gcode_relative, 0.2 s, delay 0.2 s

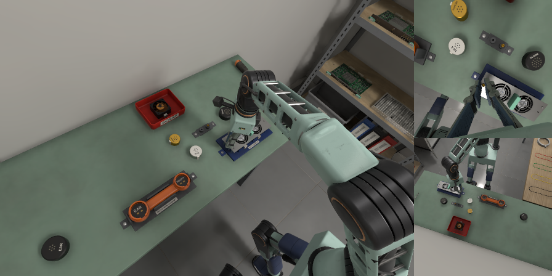R 514 -88 56, 0 -1 -100, 60 -80 1, 11. Base. Camera 366 335 722, 27 -47 -84, -71 -68 15

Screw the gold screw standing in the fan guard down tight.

G91 G1 X0.0 Y-1.6 Z0.7 A0.5 B-0.1 C-25.5 S0.1
